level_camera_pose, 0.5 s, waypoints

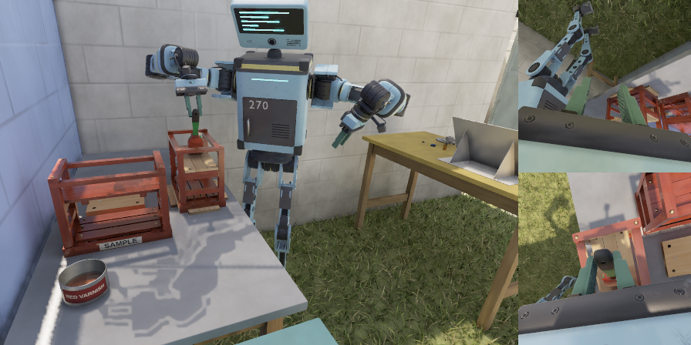R -227 220 1113, 20 90 -38, -93 5 -36, 26. L 301 299 1060, -37 88 31, -64 1 -77, 42. Base. Camera 1402, 1 37 93, 100 -4 0
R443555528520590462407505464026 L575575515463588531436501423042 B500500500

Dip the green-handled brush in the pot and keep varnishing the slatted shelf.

R443556528520591462407505464000
